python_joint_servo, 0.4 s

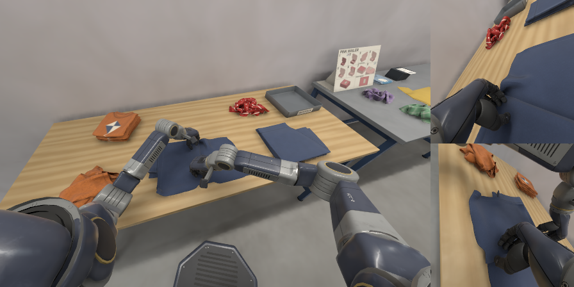R joints 11 64 -93 88 56 -50 12, 414 128 842, 0 0 -100, 36 93 0, 21, tips 15 29 124, 21 65 125, 4 65 125, -13 66 122, -27 67 109. L joints 43 44 -60 81 40 -66 -3, 588 203 843, 0 0 -100, -93 36 0, 21, tips 15 -29 124, 22 -64 125, 4 -64 125, -13 -65 121, -27 -67 109. Torso joints 572. Base. Head 9 49. Camera 111 13 1431, 65 10 -75, 15 -99 0
right.servo_j([0.195, 1.109, -1.622, 1.529, 0.984, -0.866, 0.210])
right.gripper.move(0.021)
right.move_thumb(0.015, 0.029, 0.124)
right.move_index(0.021, 0.065, 0.125)
right.move_middle(0.004, 0.065, 0.125)
right.move_ring(-0.013, 0.066, 0.122)
right.move_little(-0.027, 0.067, 0.109)
left.servo_j([0.749, 0.762, -1.044, 1.405, 0.695, -1.148, -0.059])
left.gripper.move(0.021)
left.move_thumb(0.015, -0.029, 0.124)
left.move_index(0.022, -0.064, 0.125)
left.move_middle(0.004, -0.064, 0.125)
left.move_ring(-0.013, -0.065, 0.121)
left.move_little(-0.027, -0.067, 0.109)
torso.move(0.572)
base.move(0.000, 0.000, 0.000)
head.move(0.151, 0.851)

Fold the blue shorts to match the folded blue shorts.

right.servo_j([0.250, 1.108, -1.630, 1.542, 1.013, -0.862, 0.159])
right.move_index(0.020, 0.064, 0.125)
right.move_middle(0.004, 0.065, 0.126)
left.servo_j([0.709, 0.771, -1.040, 1.389, 0.682, -1.142, -0.030])
left.move_thumb(0.016, -0.030, 0.124)
left.move_index(0.022, -0.066, 0.125)
left.move_middle(0.004, -0.065, 0.125)
left.move_little(-0.028, -0.067, 0.109)
